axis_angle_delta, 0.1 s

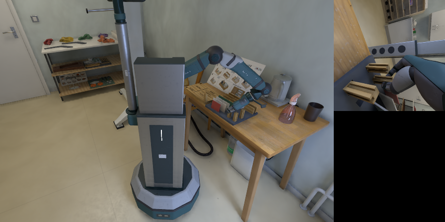R 48 -429 812, 48 33 -81, -56 83 0, 5, tips 16 32 124, 16 60 126, 6 44 69. Base. Camera -951 -87 1475, 83 6 -56, 6 -100 -2

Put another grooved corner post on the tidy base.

position: 0.0 0.0 0.1; rotation: -0.29 0.43 0.86 0.1; gripper: 0.0; thumb: 0.1 0.9 -0.3; index: 0.1 -0.9 -0.3; middle: 0.0 0.0 -0.3
